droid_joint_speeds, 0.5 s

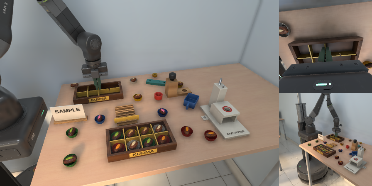R joints -37 43 109 0 29 -53, 403 181 830, 0 0 -100, 100 1 0, 2. Torso joints 464. Base. Camera 475 -540 1286, 15 80 -58, 98 -20 -2

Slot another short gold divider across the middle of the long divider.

[0.00, 0.00, 0.00, -0.01, 0.00, 0.01, 0.89, 0.000, 0.000, 0.000, 0.000]
